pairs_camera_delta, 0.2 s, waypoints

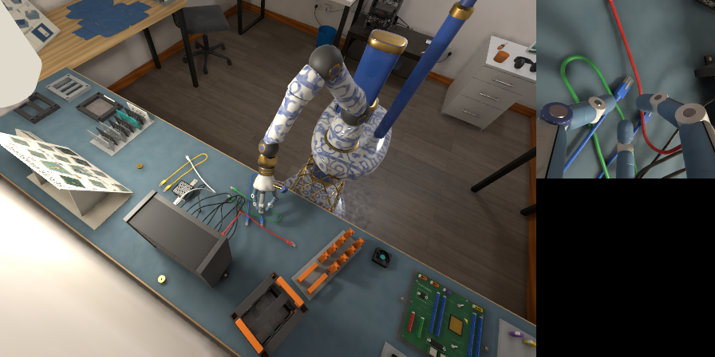R -22 120 978, -10 93 35, -93 4 -37, 25, tips 0 -21 147, 18 11 147, -18 10 147. Base. Camera 953, 7 -52 -85

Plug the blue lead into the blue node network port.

position x=+0 y=+1 z=-5 rotation rx=-4.6 ry=-3.0 rz=+2.0 grip=-1 thumb thumb_x=+0 thumb_y=+0 thumb_z=+0 index index_x=+0 index_y=-1 index_z=+0 middle middle_x=+1 middle_y=+1 middle_z=+0 | base forward=+0 left=+0 turn_left=+0.0
